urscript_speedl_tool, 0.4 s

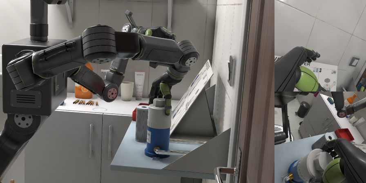R 94 339 1383, 1 100 -1, -49 1 87, 70, tips 15 7 125, 21 92 125, 3 91 125, -12 85 122, -28 86 109. L 100 148 1798, 17 37 -91, -93 36 -2, 96, tips 15 12 123, 21 -106 124, 4 -106 125, -13 -107 122, -28 -104 102. Base. Camera 498, 1 20 98, 100 -5 0

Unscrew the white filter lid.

speedl(in_tool([-0.002, 0.001, 0.000, -0.02, -0.01, -2.07]), a=5) # right
rq_move(109) # right
set_thumb([0.002, -0.014, 0.006]) # right
set_index([-0.001, 0.010, 0.003]) # right
set_middle([0.002, 0.005, 0.002]) # right
set_ring([0.000, -0.011, 0.000]) # right
set_little([0.000, 0.000, 0.000]) # right
speedl(in_tool([-0.001, 0.000, -0.002, 0.00, 0.00, 0.00]), a=5) # left
rq_move(0) # left
set_thumb([0.000, 0.000, 0.000]) # left
set_index([0.000, 0.000, 0.000]) # left
set_middle([0.000, 0.000, 0.000]) # left
set_ring([0.000, 0.000, 0.000]) # left
set_little([0.000, 0.000, 0.000]) # left
set_base([0.000, 0.000, 0.000])
